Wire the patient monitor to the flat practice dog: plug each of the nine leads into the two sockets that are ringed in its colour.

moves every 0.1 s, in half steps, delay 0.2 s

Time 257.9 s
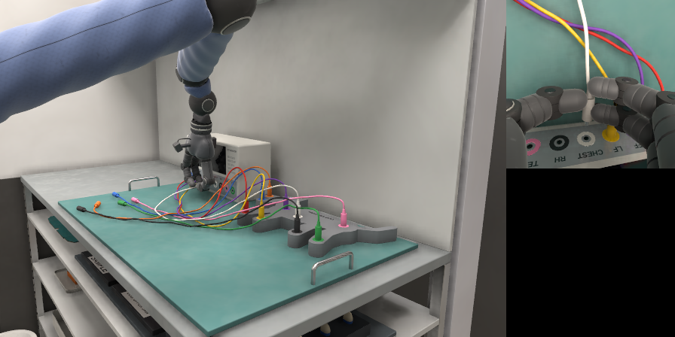C511 R459575551490597523444476579001t500485659i515506661m485511661e485464427

R516498514500498500500
R512498512
R510496510
R510496508
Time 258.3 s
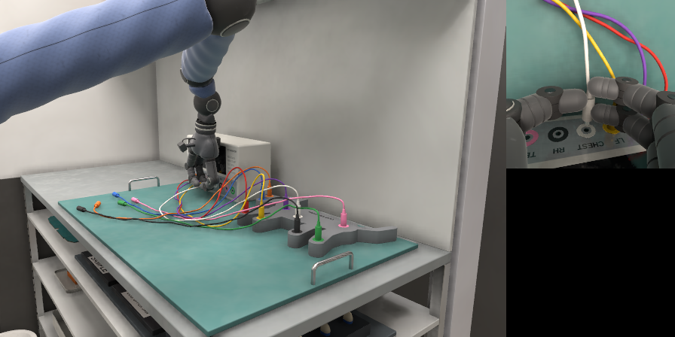C511 R463575554490597522443476579001t500485659i515506661m485511661e484465429

R510494508t500516490i500486492
R512494508t500518489i500485491m500485492
R512494510t500519487i500483489m500484490
Rt500520486m500483490
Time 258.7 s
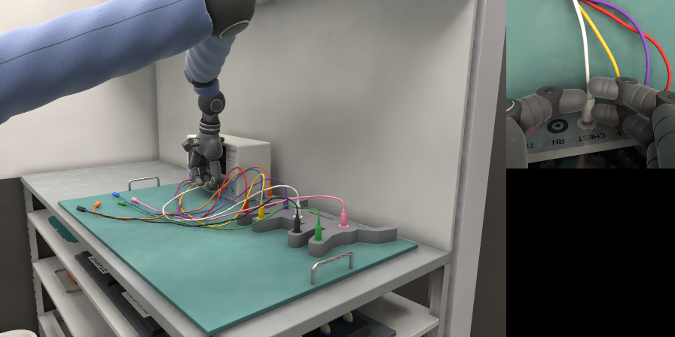C511 R464575555489597522443476578001t500485659i515506661m485511661e484465430

R508496506t500521486m500483489
R502496502
R498496500
hold
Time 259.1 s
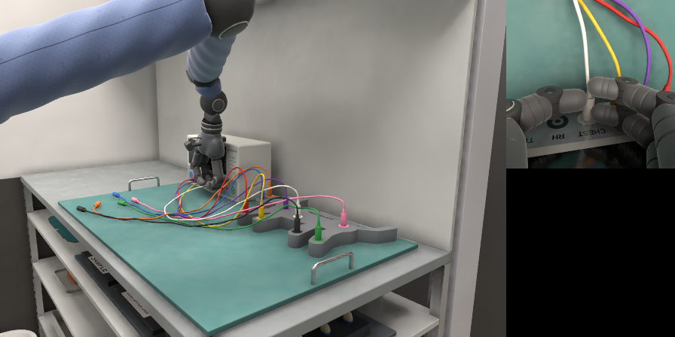C511 R466575556490597522443476578001t500485659i515506661m485511661e484466430

Rt500519487i500484490m500484490
Rt500516490i500486492m500486492
Rt500515490i500487492m500487492
Rm500487493
Rt500510493i500494495m500492495
Rt500501497i500505498m500502498
R498498500t500494499i500513499m500509499
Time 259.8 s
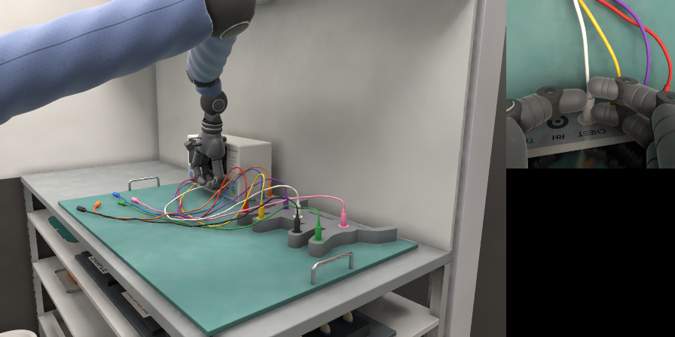C511 R466575556490597523443476578001t500485659i515506661m485511661e484466430

Rt500492499i500514499m500510499
Rt500492501
Rt500497500m500503500
Ri500501500
